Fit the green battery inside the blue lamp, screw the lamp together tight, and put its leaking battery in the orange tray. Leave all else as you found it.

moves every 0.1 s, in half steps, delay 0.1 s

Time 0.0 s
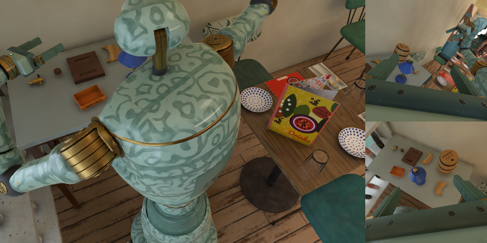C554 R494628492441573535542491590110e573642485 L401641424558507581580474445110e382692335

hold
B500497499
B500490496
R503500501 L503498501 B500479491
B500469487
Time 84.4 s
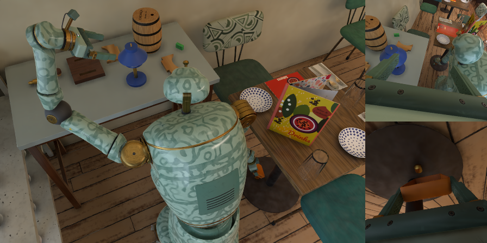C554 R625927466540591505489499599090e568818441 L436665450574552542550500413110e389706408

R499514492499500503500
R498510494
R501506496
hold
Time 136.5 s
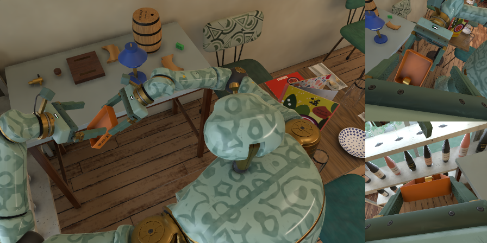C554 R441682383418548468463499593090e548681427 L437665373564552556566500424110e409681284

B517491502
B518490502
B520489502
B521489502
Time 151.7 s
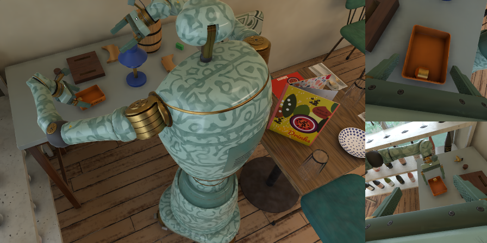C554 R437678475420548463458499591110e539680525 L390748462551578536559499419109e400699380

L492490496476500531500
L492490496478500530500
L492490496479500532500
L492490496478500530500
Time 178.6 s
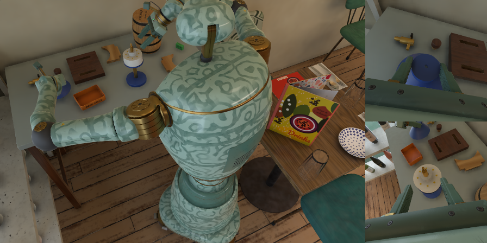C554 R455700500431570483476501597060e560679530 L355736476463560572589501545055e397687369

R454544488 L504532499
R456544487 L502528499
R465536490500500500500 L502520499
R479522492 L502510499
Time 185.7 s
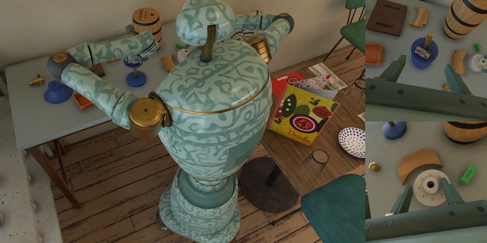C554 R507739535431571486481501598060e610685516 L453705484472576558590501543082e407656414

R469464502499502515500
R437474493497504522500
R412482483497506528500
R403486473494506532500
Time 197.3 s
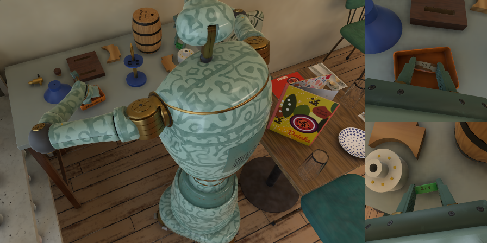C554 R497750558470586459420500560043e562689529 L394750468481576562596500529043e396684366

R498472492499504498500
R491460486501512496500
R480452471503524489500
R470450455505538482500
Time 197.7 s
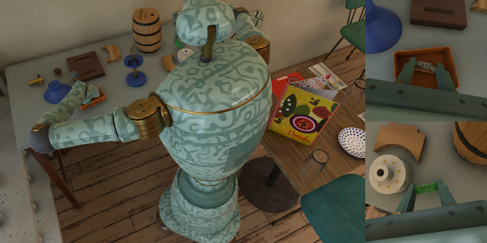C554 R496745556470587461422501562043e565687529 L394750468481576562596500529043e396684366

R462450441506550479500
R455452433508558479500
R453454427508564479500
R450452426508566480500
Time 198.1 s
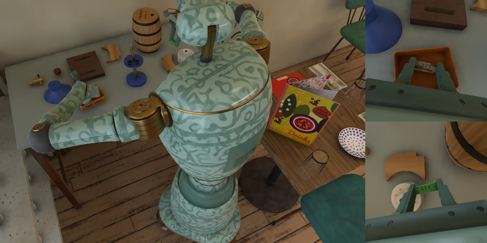C554 R489735545472592474447508585043e570683530 L394750468481576562596500529043e396684366

R453452427508566485500
R453454427509566489500
R453454427510566491500
R451454428510566492500
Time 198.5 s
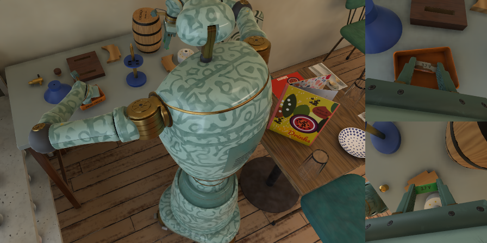C554 R479725530475597492492506600043e564679530 L394750468481576562596500529043e396684366

R453456427511568496500
R453458427512568498500
R453460427513566502500
R453462427512566504500
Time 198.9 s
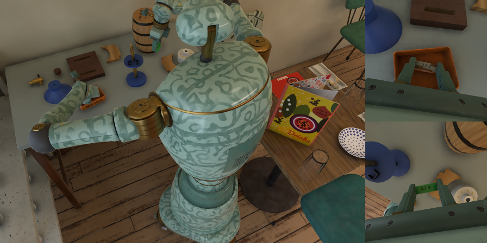C554 R469716515480597511539498592043e548673529 L394750468481576562596500529043e396684366

R455466426513566508500e407456459
R453470429516564510500e407436448
R453476429517564513500e409438440
R455480426516564516500e411440428
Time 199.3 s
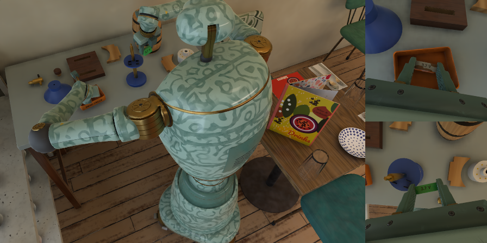C554 R459709500485595529577493564043e529663520 L394750468481576562596500529043e397684366

R459484432516558518500e420446423
R464488440516552518500e431460424
R473494456511538515500e449480441
R482496472506524511500e470486461
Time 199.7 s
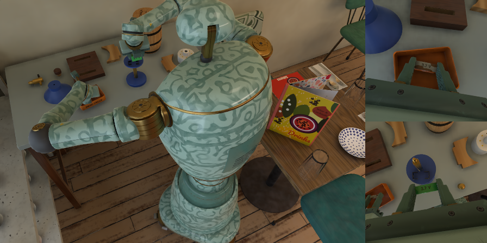C554 R451706487490589544595496530043e512653505 L394750468481576562596500529043e396684366

R492498488
hold
R500500500500500500500
hold
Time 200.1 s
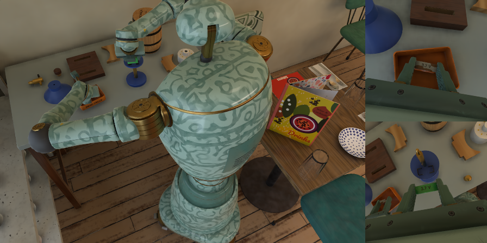C554 R448706482492587549599501515043e508651500 L394750468481576562596500529043e397684366

R501500502
R499506515
R495516531
R493526551
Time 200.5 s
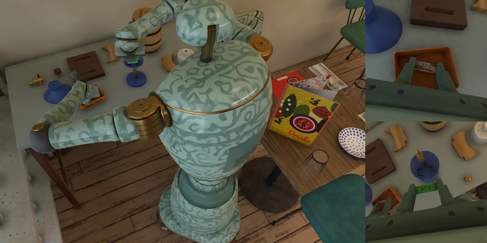C554 R448706483492587549599501515043e508651501 L394750468481576562596500529043e397684366

R490532560
R492532547
R495528525500500500500e504508507
R499520509e500498500
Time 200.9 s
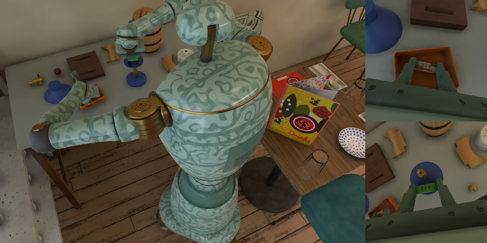C554 R446713493492587548599501514043e511656505 L394750468481576562596500529043e397684366

R501514502
hold
hold
hold
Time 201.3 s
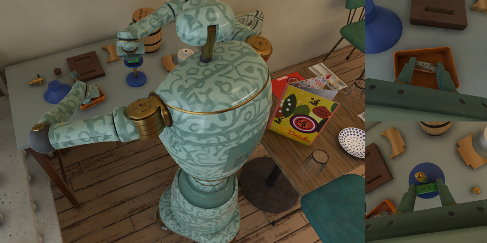C554 R446716494492587548599501515043e511656505 L394750468481576562596500529043e396684366

hold
R500500500
R499502498
R499506498
R500510500
R500514500
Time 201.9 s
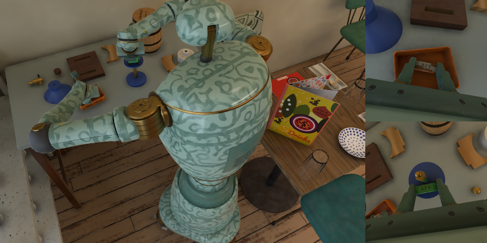C554 R446717494492587548599501514043e510656505 L394750468481576562596500529043e396684366

R500518500
R500520500499498498500
R500516500
R500518500 L500504500
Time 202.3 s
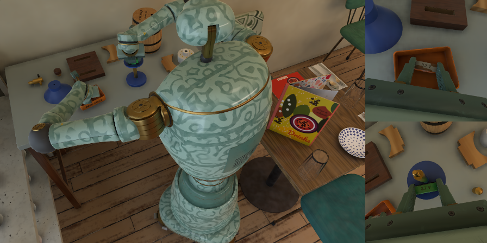C554 R446719494492587549599501514043e510658505 L394750468481576562596500529043e396684366

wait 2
R500516500
R500514500
R500510500
R500504500
R500502500
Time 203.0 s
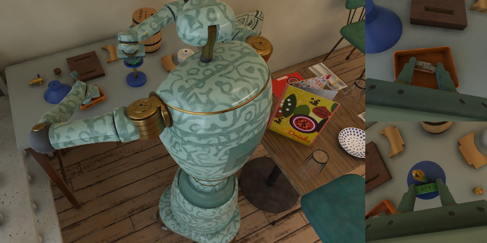C554 R446719494492587549599501515043e510658505 L394750468481576562596500529043e396684366

R499500498
hold
hold
R499500498500500500523 L500504500500500500517
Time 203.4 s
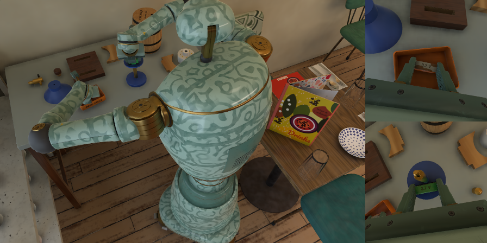C554 R446719494493587548599500515043e510658505 L394750468481576562596500529043e396684366

hold
hold
R501498502
R502496499 L501496497
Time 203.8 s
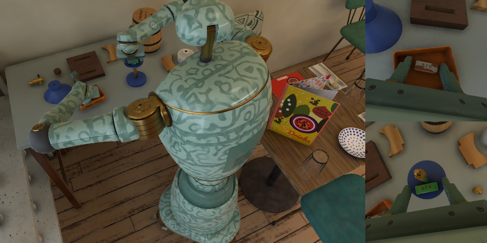C554 R445719494493587549599500515066e510658505 L394751468482576562596500529060e396684366

R501492497 L501492497
R501482491 L503484491
R503466484 L505472484e501480483
R509452476498498501500 L503460476
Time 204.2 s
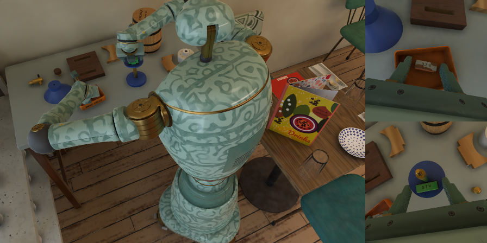C554 R446716493493587548599500515066e510657504 L394749467481576562596500529060e397684365

R517442474498496501500 L493450473503498501500
R528448482497488499500 L473450475508494504500
R544462498496478499500 L445454486512492504500
R558484517491468499500 L423462496515488506500
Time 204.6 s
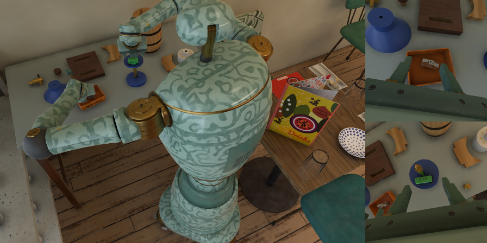C554 R450706489489588547598500521066e513649505 L390739462478574564595501531060e397679358

R569502532491462499500 L408468501517486507500
R574514541492456501500 L404478502517486507500
R573522543492454502500 L410482502517486507500
R570526546492454502500 L427488501515488506500
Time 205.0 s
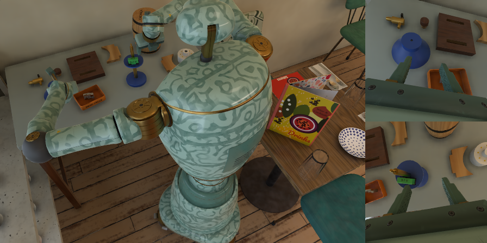C554 R464706496476590537587503548066e530650518 L371733462469565570592500540060e398678354

R567530550495456504500 L452492501510492505500
R566532552497456505500 L473496501506496504500
R564536555498454507500
R562536555500454506500
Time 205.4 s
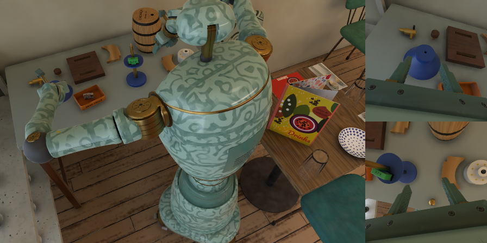C554 R476711505464590526570507571066e557658529 L362732462464560572590500544060e398680355

R562538555501456508500
R562536555502456512500
R562536555504456513500 L499500498
R564532553504458513500
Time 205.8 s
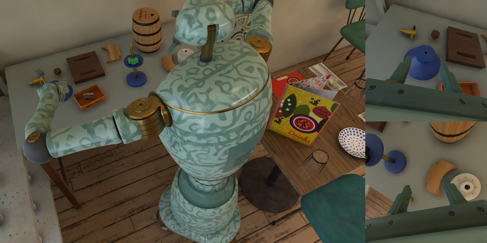C554 R491720518450586511539511592066e585668528 L362732462464559572590500545060e398680355

R563532551505458515500
R562528549508458516500
R566524548508456518500
R564516542509460520500
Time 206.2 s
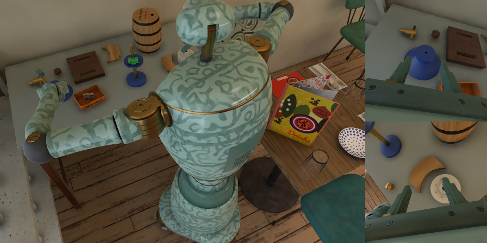C554 R504727529439580498508509599066e606673520 L362732462464559572590500545060e398680355

R562510536509464520500
R551506527509470516500
R535504518506478511500
R520502508504488505500
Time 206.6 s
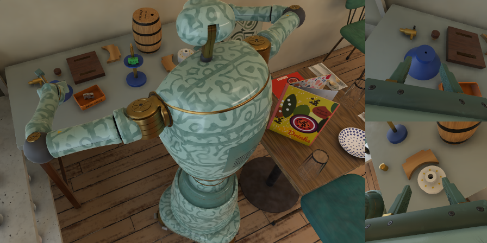C554 R516729536431572488484502599066e617674513 L362732462464559572590501545060e398680355

hold
R502498499500498500500
hold
hold
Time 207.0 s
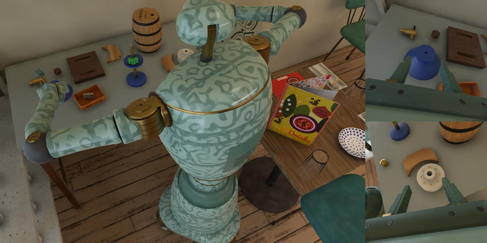C554 R517729537431571485481501598066e618674512 L362732462464559572590501545060e398680355

hold
R488510502500500500494
R476524504
R461540502
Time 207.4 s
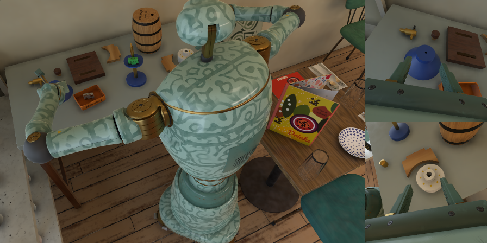C554 R516730537431571485480501598060e617674512 L362732462464559572590501545060e398680355

R451550499
R454546496
R464536493
R477524493
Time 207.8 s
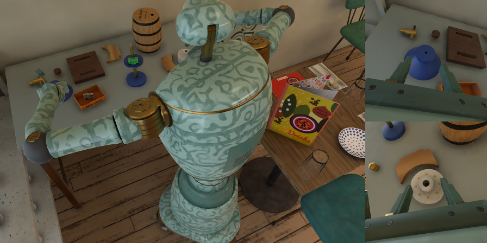C554 R506739537431571485480502598060e608678518 L362732462464559572590501545060e398680355

R486514496
hold
hold
hold
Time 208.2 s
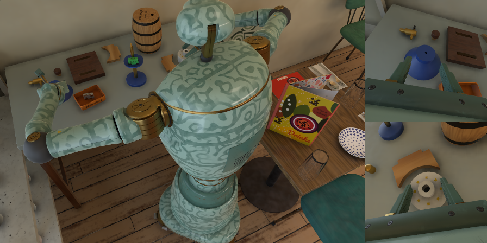C554 R504742536431571485481501598060e605679520 L362732462464559572590501545060e398680355

hold
R500498500500500500460
R500498500500500500460
R502500499500500500460
R502500499500500500469
R501498497
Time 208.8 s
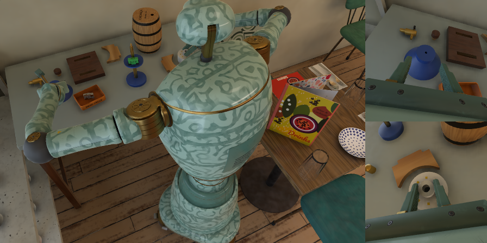C554 R504742536431571485481501598031e605679520 L362732462464559572590501545060e398680355

R500494500
R500486500
R497468497
R489452493
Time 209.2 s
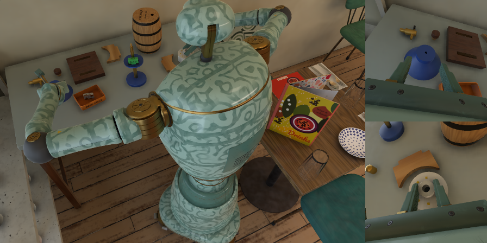C554 R504740536431571485481502598031e606679520 L362732462464559572590501545060e398680355

R476436485e494474506
R463426476500498500500e485474511 Le499492503
R450420470
R442420464500498500500
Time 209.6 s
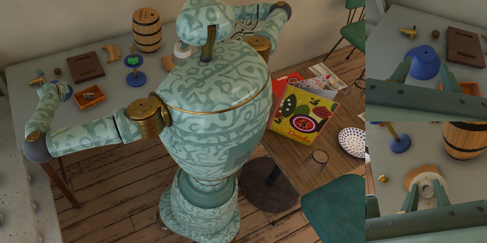C554 R498727533431571485480501598031e605675521 L362732462464559572590501545060e398679355

R437420462501498502500 L502500499
R434420461501496502500
R434424461
R436426460500498500500
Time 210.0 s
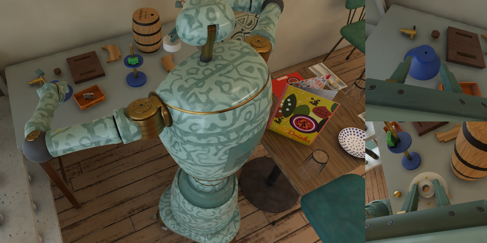C554 R485711525431571484478501598031e596670525 L362732462464559572589501545060e398679355

R439432461500498500500e440462516
R444440466
R460458473
R475472483
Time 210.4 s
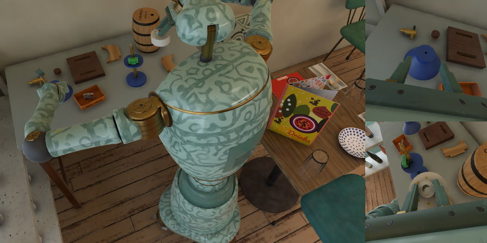C554 R473697517432571483477501597031e583663528 L362732462464559572590501545060e398679355

R489486491501498502500
R497494497
hold
hold
R491490492 L495508510500500500522
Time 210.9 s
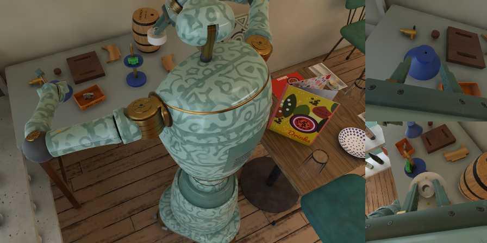C554 R470695516432571482476501597031e580661529 L362732462464559572590501545060e398679355

R478480484 L489518523
R460468473 L481532538
R444458464 L473542547
R435456456502502499500 L476540548
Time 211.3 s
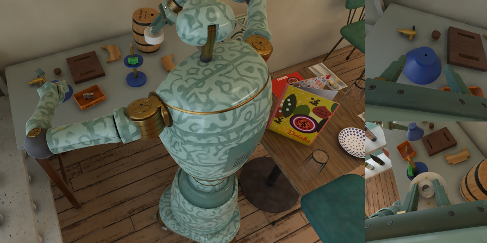C554 R466692513432571482476501597031e575659529 L360736467464559572590500544082e397681360

R433462455 L481532540502498499500
R434476452 L487520525
R436492454 L492510513
R447510461
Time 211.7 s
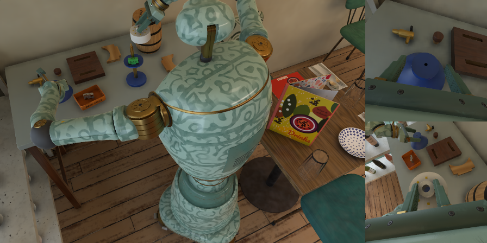C554 R452684504432572483477501597031e559653528 L356743475464559572589500545082e396685371

R462528473
R482544485e479514499 L502498499
R496552493e492520502
R502548499e497520503
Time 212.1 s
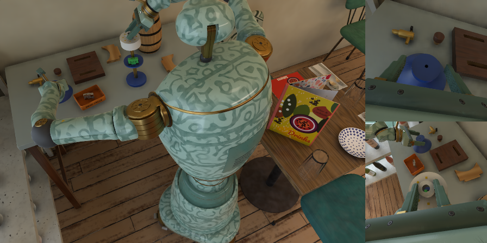C554 R443690498432571483477501597031e550654527 L355743476464559572589500545082e396686372

R502540499
R502526499
R502514499
R502504499
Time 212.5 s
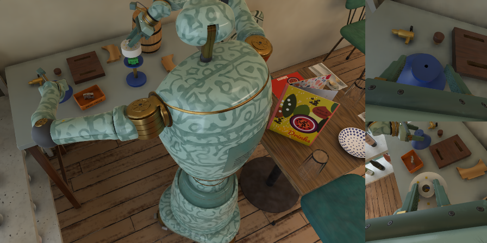C554 R443698498432571483477501597031e550658528 L355743476464559572589500545082e396686372

hold
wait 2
R501500497500498500500
R503504497
R503510497
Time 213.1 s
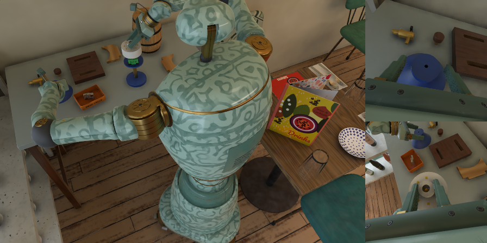C554 R443699497432571483476501597031e550658528 L355743476464559572589500545082e396686372

R502512499
R502508499
R502504499
hold
